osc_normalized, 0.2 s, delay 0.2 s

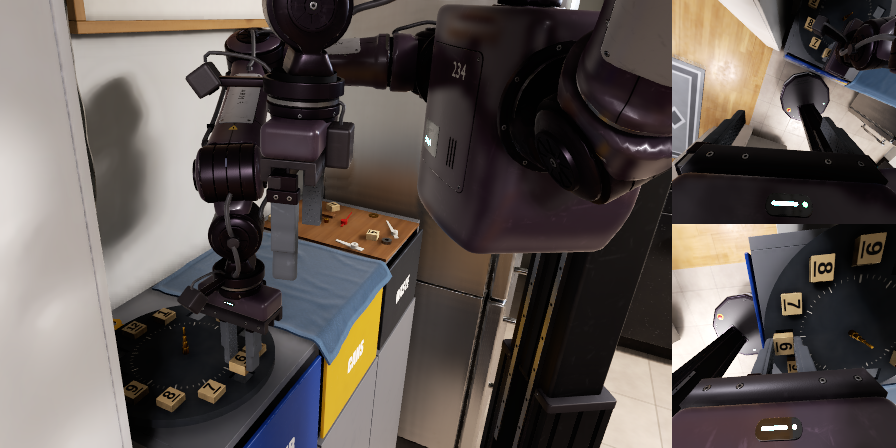R 397 -5 68, 0 0 -100, 84 -55 0, 27. L 329 161 342, 0 0 -100, -28 -96 0, 110. Base. Camera 365 605 553, -14 -90 -40, -99 14 5

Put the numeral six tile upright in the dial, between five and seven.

[-0.001, 0.000, -0.035, 0.000, 0.000, 0.000, 0.69, 0.000, 0.000, 0.000, 0.000, 0.000, 0.000, -1.00, 0.000, 0.000, 0.000]
